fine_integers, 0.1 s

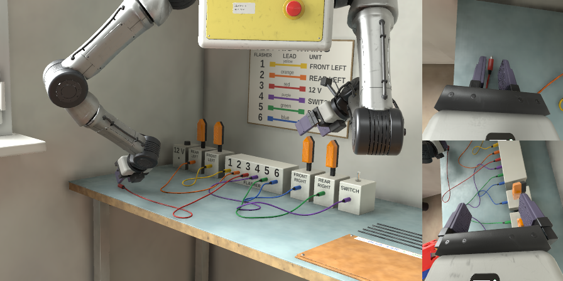R 239 -120 227, 41 68 -61, 80 -59 -12, 94. L 267 448 44, 56 60 -57, 73 -69 0, 27. Base. Camera -1378 -122 456, 97 18 -17, 18 -98 2
23916,-11978,22663,-22152,-10416,-10063,9400,26699,44831,4423,-22978,-9912,-12005,2662,0,0,0

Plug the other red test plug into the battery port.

23929,-11876,22664,-22138,-10412,-10068,9400,27275,45542,2811,-22873,-9856,-12092,2662,15,-1,0
